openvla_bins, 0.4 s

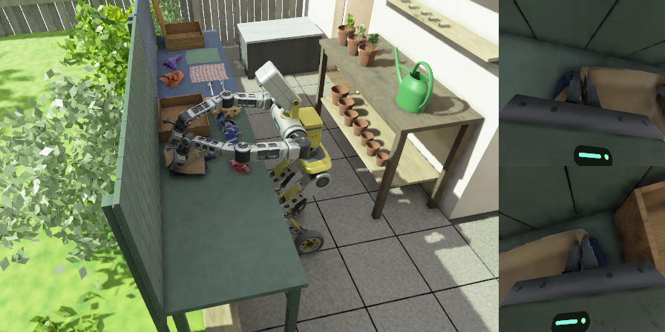R -460 -129 2062, -53 64 56, -15 -72 68, 5. L -415 0 1915, -53 63 58, -14 -73 66, 8. Base. Camera 2112, -3 -75 -66

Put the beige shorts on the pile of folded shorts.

128 127 129 129 128 127 9 128 129 127 128 128 127 10 128 128 128
